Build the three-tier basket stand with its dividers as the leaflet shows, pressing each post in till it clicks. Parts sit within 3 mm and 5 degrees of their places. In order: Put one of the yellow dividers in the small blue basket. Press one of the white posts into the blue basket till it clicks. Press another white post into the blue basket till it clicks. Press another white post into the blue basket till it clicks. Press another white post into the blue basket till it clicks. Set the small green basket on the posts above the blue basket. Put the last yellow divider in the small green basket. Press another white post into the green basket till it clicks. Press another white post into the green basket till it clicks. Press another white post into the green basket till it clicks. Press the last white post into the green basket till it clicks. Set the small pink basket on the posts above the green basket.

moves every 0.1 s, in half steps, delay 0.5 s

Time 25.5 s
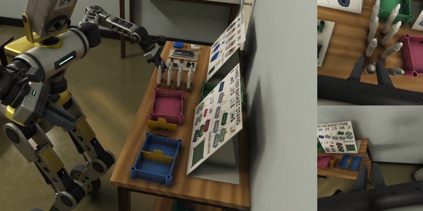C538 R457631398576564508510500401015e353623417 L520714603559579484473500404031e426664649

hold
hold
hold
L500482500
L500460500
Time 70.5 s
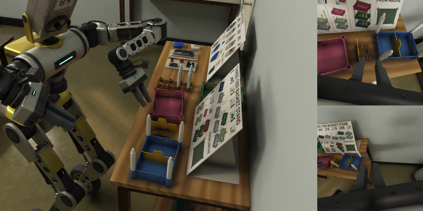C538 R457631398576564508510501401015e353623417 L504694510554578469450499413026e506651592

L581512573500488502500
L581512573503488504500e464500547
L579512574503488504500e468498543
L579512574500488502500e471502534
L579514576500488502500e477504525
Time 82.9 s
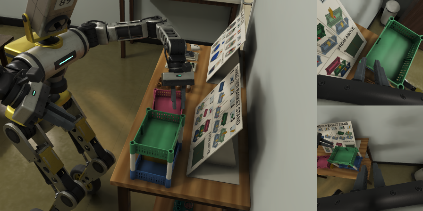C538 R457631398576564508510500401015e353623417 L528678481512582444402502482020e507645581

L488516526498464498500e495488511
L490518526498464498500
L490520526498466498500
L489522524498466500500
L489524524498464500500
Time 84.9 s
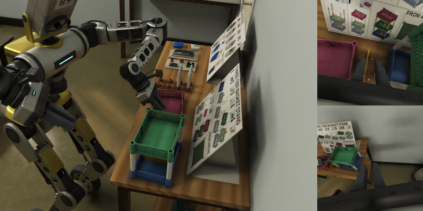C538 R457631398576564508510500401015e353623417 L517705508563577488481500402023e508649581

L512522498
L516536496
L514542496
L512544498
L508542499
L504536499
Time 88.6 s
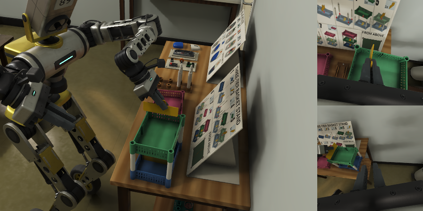C538 R457631398576564508510500401015e353623417 L516672467562577484475500403002e498633546

hold
hold
hold
hold
L498504502
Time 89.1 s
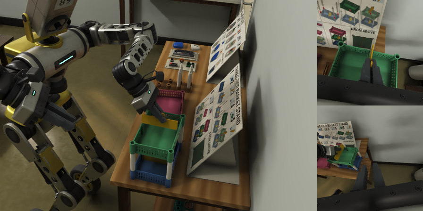C538 R457631398576564508510500401015e353623417 L516677460562576483474500403002e496636540

L498508502
L500510500
L500512500
L498512500
L498512500
L500512500
L500512500
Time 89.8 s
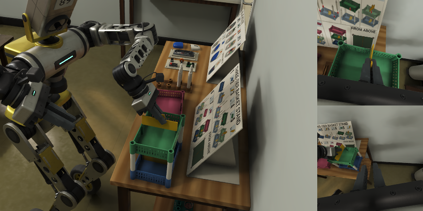C538 R457631398576564508510500401015e353623417 L516679460562576483474500403002e496637540

L500510500
L500510500
L502512500
L502512500
L500512500
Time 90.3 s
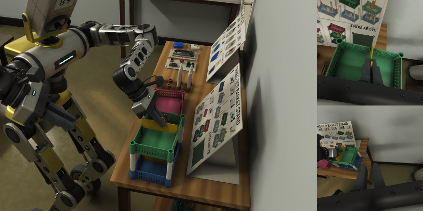C538 R457631398576564508510500401015e353623417 L516682460562577483474500403002e497638540

L498512500
L500512500
L500510500
L500510500
L500512500
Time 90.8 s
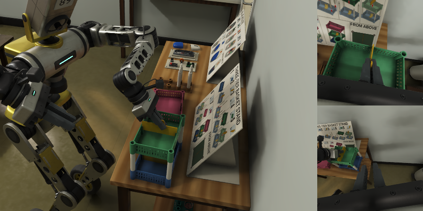C538 R457631398576564508510500401015e353623417 L516685460562576483474500403002e497640540

L500512500
L500512500
L500510500
L500506500
L500504500
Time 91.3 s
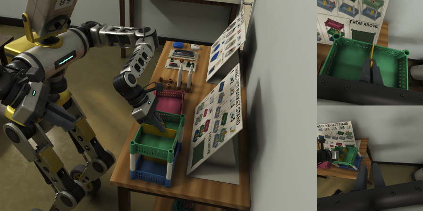C538 R457631398576564508510500401015e353623417 L516688460562576483474500403002e497641539

hold
hold
L500500500
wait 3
L500500500500500500516
L500502500
hold
L500502500502500498500
hold
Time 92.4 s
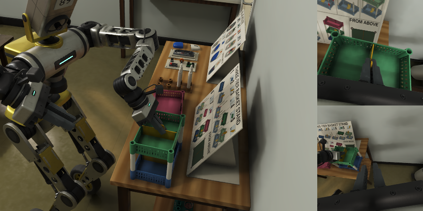C538 R457631398576564508510500401015e353623417 L516690460562577483474500403002e498642539

L500498500500500500500
L496494501
L486484504
L475470508
L465456511
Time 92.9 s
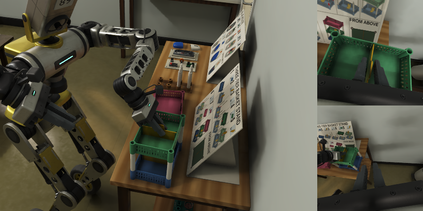C538 R457631398576564508510500401015e353623417 L516690460563576484474501403018e497642539

L460448520
L463448536
L473452554500498500503
L490462574500496500500
L505474590500496500505
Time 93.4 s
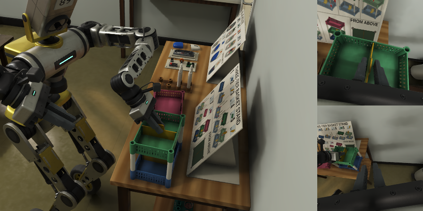C538 R457631398576564508510500401015e353623417 L512685461563576483474500403018e497639540

L520488600
L531498605502496500504
L539506604
L543510601500496500503
L545514601500494500500e505514608
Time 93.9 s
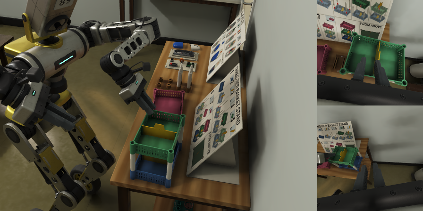C538 R457631398576564508510500401015e353623417 L506673475563576484475500403025e501632552

L545516601e497518607
L540518597502496498500e491524606
L538520600502496498500e481526606
L536520600500496500500e471528607
L532520600500496500500e462532604
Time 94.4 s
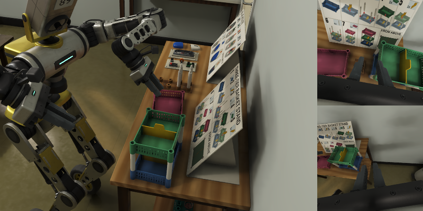C538 R457631398576564508510501401015e353623417 L515673502564575485478500402032e505635580

L528524601500496498500e452534602
L526524601500496498500
L526524601500496500500
L525528602500496500500
L523528602502496498500
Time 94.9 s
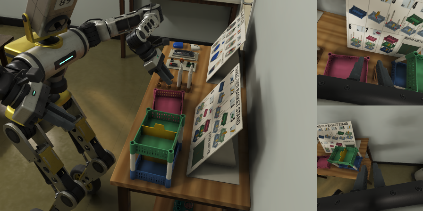C538 R457631398576564508510501401015e353623417 L524678526565575488481500402032e501640604

L521528602502496498500
L519530602500496500500
L520530598
L517530591
L515526575e437520523
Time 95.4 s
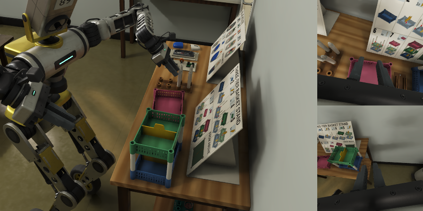C538 R457631398576564508510500401015e353623417 L532684553566574490485500401032e485650630

L512522553
L508514531
L502508514
hold
hold
